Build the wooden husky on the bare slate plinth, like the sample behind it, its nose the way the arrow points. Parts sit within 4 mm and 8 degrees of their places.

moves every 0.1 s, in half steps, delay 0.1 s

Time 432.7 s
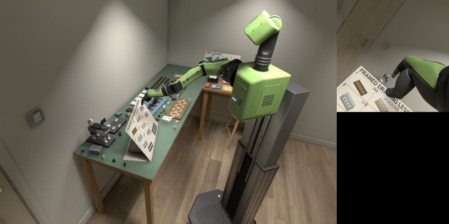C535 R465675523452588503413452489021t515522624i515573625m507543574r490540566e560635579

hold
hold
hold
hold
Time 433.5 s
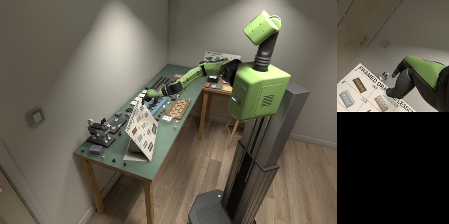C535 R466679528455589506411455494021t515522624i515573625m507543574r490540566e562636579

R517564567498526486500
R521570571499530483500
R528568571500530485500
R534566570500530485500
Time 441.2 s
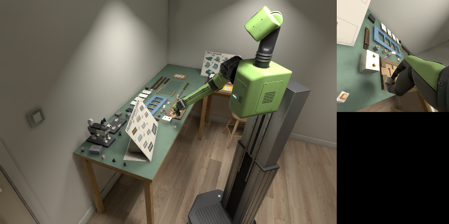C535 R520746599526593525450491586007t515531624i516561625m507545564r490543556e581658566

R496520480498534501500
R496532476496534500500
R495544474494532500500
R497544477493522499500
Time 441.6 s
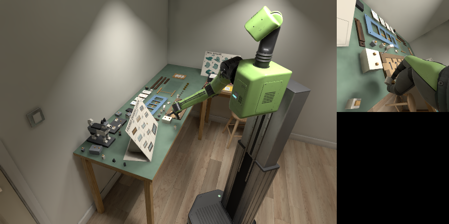C535 R520752594531594515476492597007t516531624i516561625m507545563r490543556e572667555

R498534486494510500500
R500518496496504502500
R502506499
R500500500
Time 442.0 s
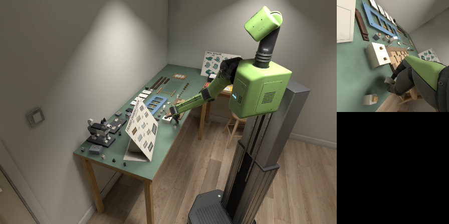C535 R519758591532594509483496599007t516531624i516561625m507545563r490543556e568669551

hold
R500502500
R500510504497498499500
R500518506497498497500
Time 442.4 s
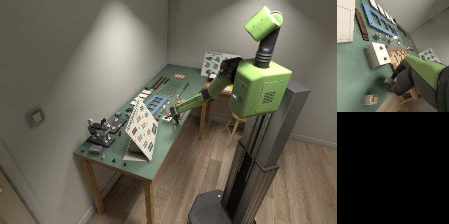C535 R519758591532594509483496599007t516531624i516561625m507545563r490543556e568670551

R502520506496498500500
R501518502
R501512502498500501500
R500508500
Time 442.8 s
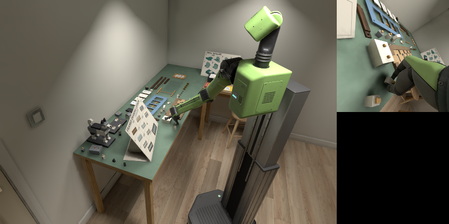C535 R520762592532594507482499598007t516531624i516561625m507545563r490543556e566670549

hold
R499502498500500500500
hold
R500500500
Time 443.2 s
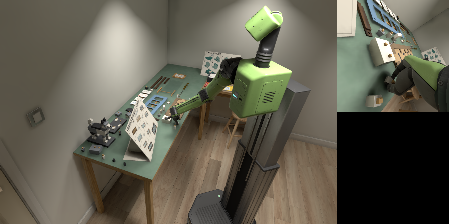C535 R520763592532595506482500598007t516531624i516561625m507545563r490543556e565671549

Rt501508498i501492498
Rt500503499i500497499
Rt500499500i500501500
Rt500498500i500502500
Rt500497500i500503500
Rt500496500i500504500
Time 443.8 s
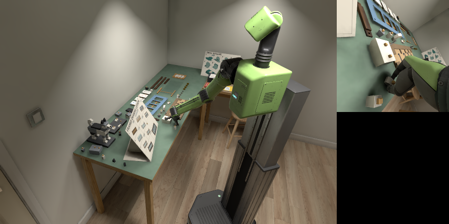C535 R520763592532595506482500598010t515529624i516564625m507545563r490543556e565671549

Rt500494500i500506500m500499505r500498504
Rm500498507r500499505
Rm499498508r500499505
Ri499501500m499500506r500499506
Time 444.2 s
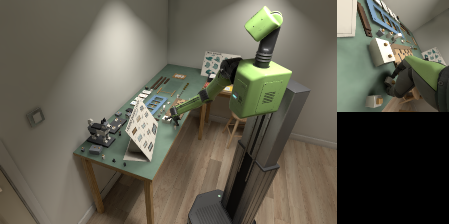C535 R520763592532595506482500598017t515524624i516569625m507543568r490542560e565671549

R499498498m499501504
R499492498m500500502r500499504
R500486500502498499500m500501502
R500476500504498500500
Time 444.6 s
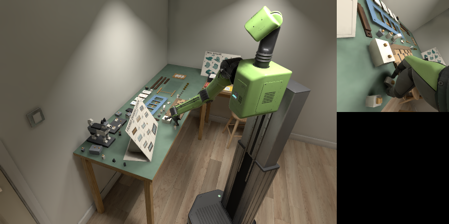C535 R520762592532594507482499598018t515523624i515570625m506543573r490541565e565670549

R502470499506498500500
R502466499506498500500
R501470497506498498500
R499482498504498498500
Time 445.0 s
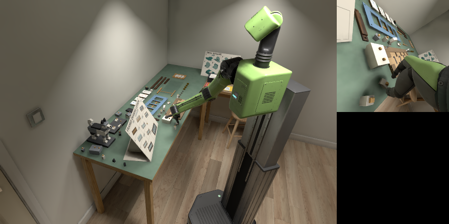C535 R520755592532594512480495598019t515523624i515570625m506544574r490540566e570668553

hold
hold
hold
R490476502504500505500t500498500i500502500
R477450503509498511500
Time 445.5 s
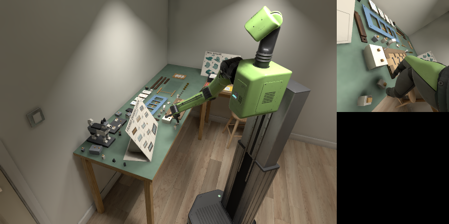C535 R520754592532594512480494598019t515523624i515570625m506544574r490540566e571668555

R460434504509496522500
R446432501508496529500
R438436496505496533500
R434442493501494534500
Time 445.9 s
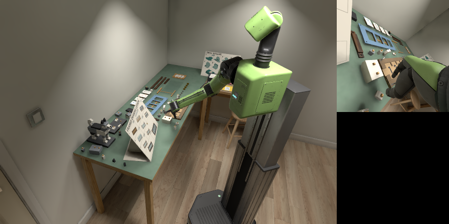C535 R510741593515597519479484597021t515521624i515572625m506544574r490540566e573661562

R434446489498494536500
R437446483496494536500
R439446478495492535500
R441446473492492534500
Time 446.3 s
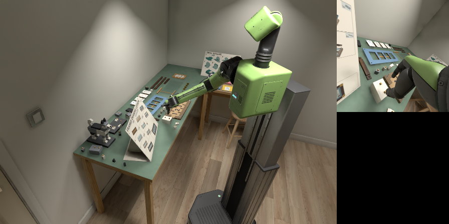C535 R496731591492598518480481596021t515521624i515572625m506544574r490540566e573657566

R441444468491492534500
R445444462488490533500
R449444456487488531500
R451444451485488530500
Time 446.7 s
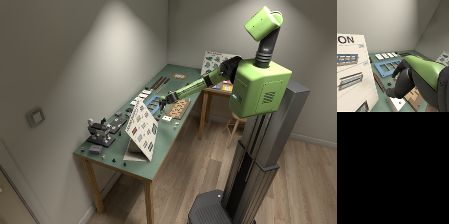C535 R482717583465593509478483596021t515521624i515572625m506544574r490540566e571649572

R455444445482488529500
R460444441481488527500
R466444434479486526500
R470448434478486525500
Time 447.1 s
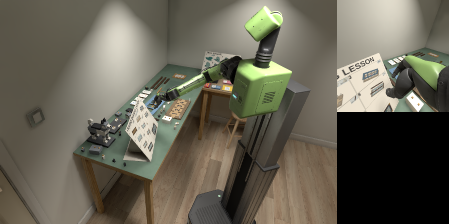C535 R473706572448585495473489596021t515521624i515572625m506544574r490540566e570644575

R479460446482488519500
R488474462488492512500
R494488481
hold
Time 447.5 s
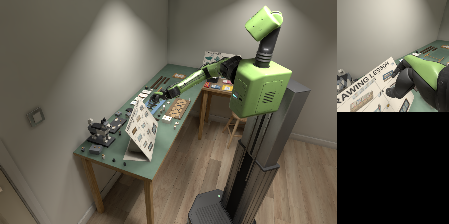C535 R468697559438575479466498594021t515521624i515572625m506544574r490540566e568639577

R500500500
hold
hold
B492500495
B478500486
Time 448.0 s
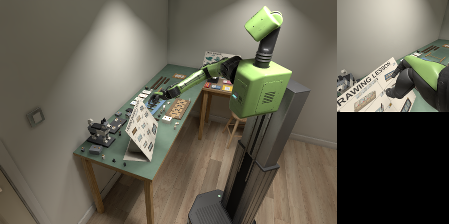C535 R468697559438575479466498594021t515521624i515572625m506544574r490540566e568639577

B462501476
R516494506 B451501469
R516492506 B444502465
B442502464
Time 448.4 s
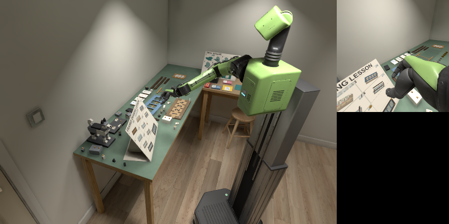C535 R491697574436575484473498596021t515521624i515572625m506544574r490540566e589638584

B445502467
B453501473
B466501479
B481500488
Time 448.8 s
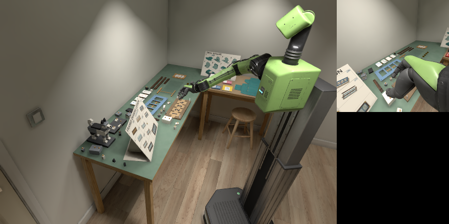C535 R524696591435575490482498598021t515521624i515572625m506544574r490540566e622638592

R491504497
hold
hold
hold
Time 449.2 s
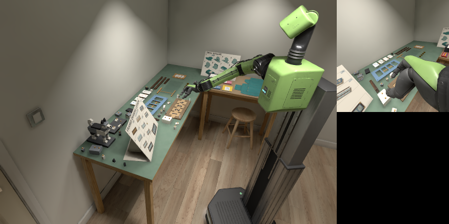C535 R526697592435575491483498599021t515521624i515572625m506544574r490540566e629639593

hold
hold
hold
hold
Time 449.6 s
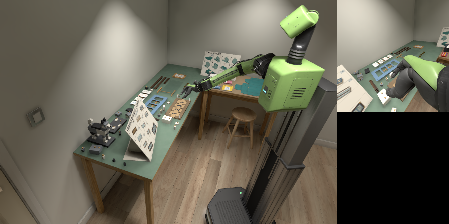C535 R528697593435575491483498599021t515521624i515572625m506544574r490540566e630639592

hold
hold
hold
R502504499
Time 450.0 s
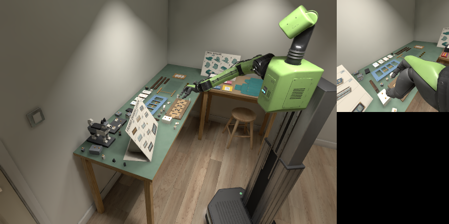C535 R527697593435575491483498599021t515521624i515572625m506544574r490540566e630639593

R499514498e500514500
R499526498e498524501
R500536500e499534503
R501542502e500540500
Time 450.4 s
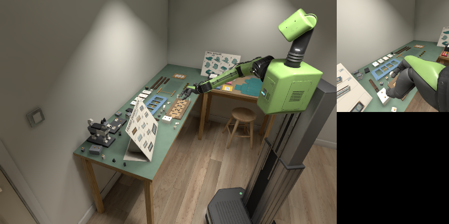C535 R527701592435575491483497599021t515521624i515572625m506544574r490540566e630642593

R500550500e502550496
R501558497e503560493
R501554497e503556493
R502552499e502552496
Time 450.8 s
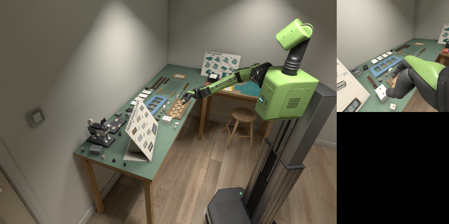C535 R527713593435576491483498599021t515521624i515572625m506544574r490540566e630655592

R500546500e500546500
R500548500e501548497
R501548497e502548499
R501546497e502546499
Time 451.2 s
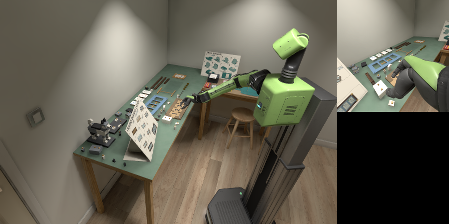C535 R527722593435576490483498599021t515521624i515572625m506544574r490540566e630663592

R502544499e500544500
R500546500e500544500
R500550500e501548497
R502548499e502548499
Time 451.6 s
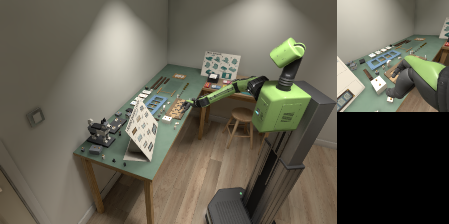C535 R527733593435576490483498599021t515521624i515572625m506544574r490540566e630676592

R502546499e500546500
R500546500e500546500
R500546500e500546500
R501544497e500544500
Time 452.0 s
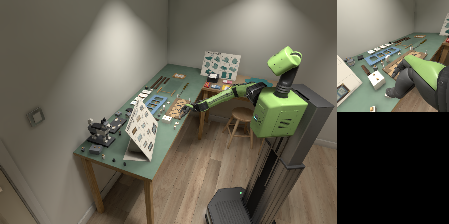C535 R527742593435576490483498599021t515521624i515572625m506544574r490540566e630683592

R501546497e502546499
R502546499e500546500
R500540500e498538504
R500530500e497526507
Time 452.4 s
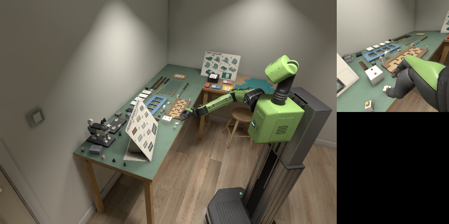C535 R527752593435575491483498599021t515521624i515572625m506544574r490540566e630693592

R502518499e498518504
R500508500
hold
R500500500
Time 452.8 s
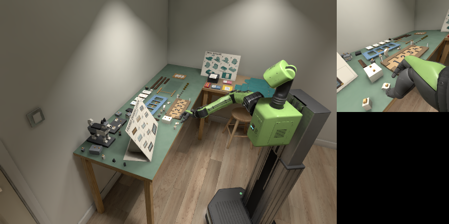C535 R527755592435575491483497599021t515521624i515572625m506544574r490540566e629697593

hold
hold
R495512503498500501500
R491522508496500501500
R487524506
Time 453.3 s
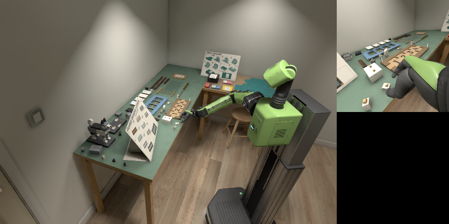C535 R527756593435575490483498599021t515521624i515572625m506544574r490540566e630698592

R484520501
R481522496501500497500
R478522495501500497500
R483518497501500497500
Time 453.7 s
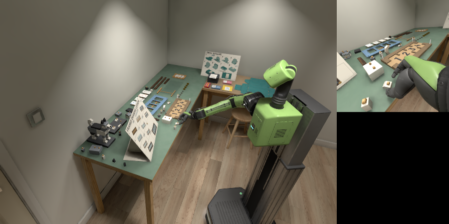C535 R523761593436576489483500599021t515521624i515572625m506544574r490540566e629709585

R490512499
R496506501
hold
hold
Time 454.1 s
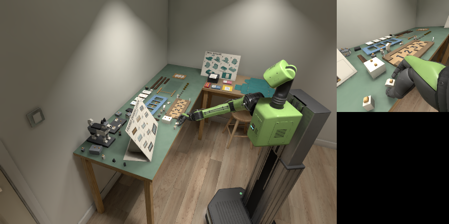C535 R521764593436576489483500599022t515521624i515572625m506544574r490540566e628712583

R499500498500502500500t500504500i500496500
Rt500505500i500495500
R500498500500500500500t500505500i500495500
Rt500504500i500495500
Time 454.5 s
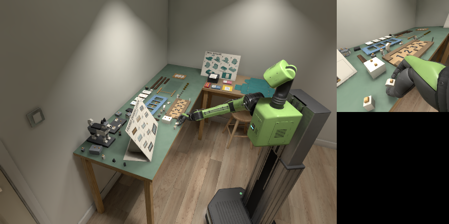C535 R521764593436576490484500599016t516525624i515569626m506544574r490540566e627712583

R500500500t500504500i500495500
Rt500504500i500495500
Rt499504500i500494500
Rt499504500i500494500
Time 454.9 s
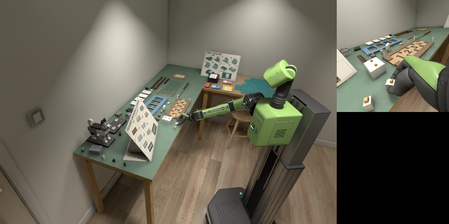C535 R521764593436576489483500599009t516529624i516563626m506544574r490540566e627712583

Rt500501499i500497499
Rt500505498i501494497m500500499r500500499
Rt501510497i502491496m500500497r500500497
Rt501512497i501490497
